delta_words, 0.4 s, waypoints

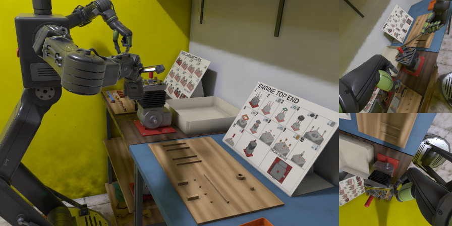R -99 315 1129, 4 12 99, 3 99 -12, 0, tips 18 38 124, 18 48 124, 6 46 62, -11 43 55, -22 42 51. L -209 217 1369, 0 100 1, -96 -1 29, 10, tips 15 -29 124, 15 -65 126, 6 -44 74, -10 -40 66, -22 -39 60. Base. Camera 559, 2 35 94, 100 -4 0

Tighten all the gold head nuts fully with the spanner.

R left 9 up 1 away 10 tipaway 1 ccw 2 tipleft 1 open 1t508542474i508467476m500500500r500500500l501501499 L away 1 tipaway 0 close 1t500500500i500500500m500501499r500501499l500500500 B500500500
